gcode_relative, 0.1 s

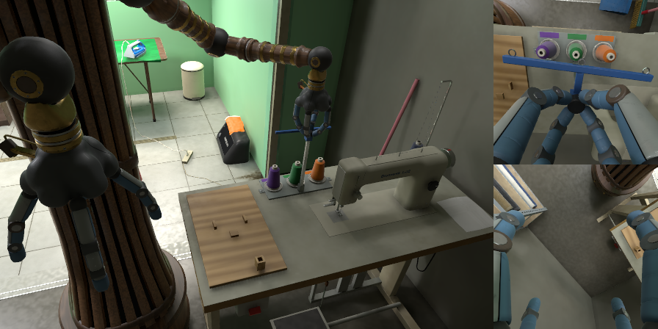R 678 -2 553, 0 0 -100, 0 100 0, 195, tips 0 -110 179, 109 0 179, 0 109 179, -109 0 179. L 230 794 306, 0 0 -100, -63 78 0, 21, tips 0 20 178, 19 -3 178, -3 -20 178, -21 2 179. Base. Camera 1165 37 1010, -71 37 -60, 45 89 3

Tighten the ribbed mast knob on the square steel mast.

T2 G91 G1 X0.3 Y0.0 Z0.3 A0.0 B0.0 C-3.8 S6.2
T2 M100 (index) 0.3 1.4 0.4
T2 M100 (ring) -0.4 -1.0 -0.2
